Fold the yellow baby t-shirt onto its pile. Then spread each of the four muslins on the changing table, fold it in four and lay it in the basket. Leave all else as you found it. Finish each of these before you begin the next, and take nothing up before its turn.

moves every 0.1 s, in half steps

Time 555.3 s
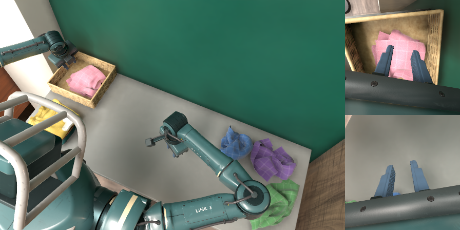C561 R515746350500600500446500584030e563684292 L400758454496596527565482574033e347691391

L498512505500470496500
L497512503500472496500
L497512503500472496500
L499512503501472497500e510500504
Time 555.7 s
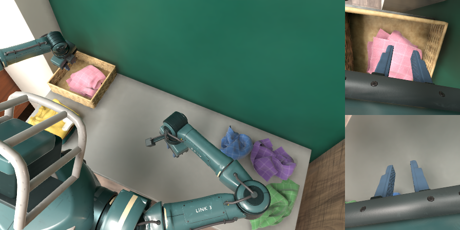C561 R515746350500600500446500584030e563684292 L399760455493596526546480587033e349692392

L499508503501482497500e505498502
Le500498500
L499500498500500500500
hold
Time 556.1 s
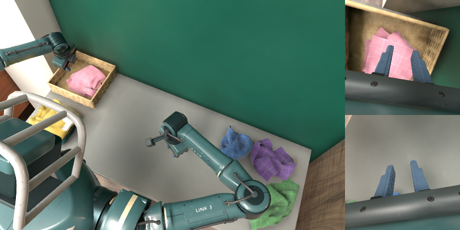C561 R515746350500600500446500584030e563684292 L399761455492596526538479590033e350692392

L497504499
L485516489494500507500
L474530479488498514497
L470536476487498514500
